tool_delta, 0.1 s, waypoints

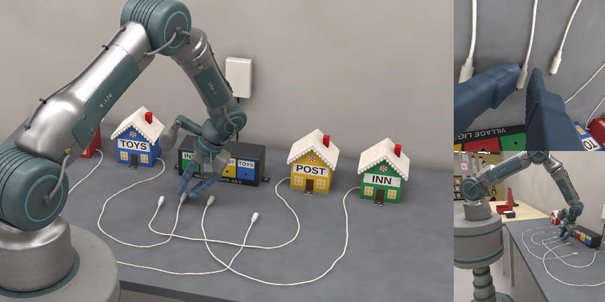R -94 1043 1586, -42 90 8, -89 -43 19, 14. Base. Camera 1080, 1 51 86, 100 -1 0

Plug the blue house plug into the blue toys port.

R498498513500500498500 B501499500
